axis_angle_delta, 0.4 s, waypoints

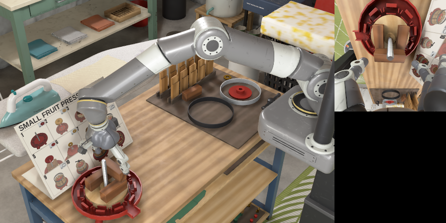R 504 502 182, 2 -18 -98, 100 2 1, 120, tips 0 -73 176, 30 124 157, 0 71 178, -30 125 157. Base. Camera -435 1197 1266, 55 -57 -61, -72 -69 0

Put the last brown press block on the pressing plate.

position: 1.8 -5.8 0.7; rotation: 0.12 0.01 -0.99 9.1; gripper: 10.9; thumb: 0.0 0.6 0.1; index: 0.0 -0.2 0.2; middle: 0.0 -0.9 0.1; ring: 0.0 -0.2 0.2
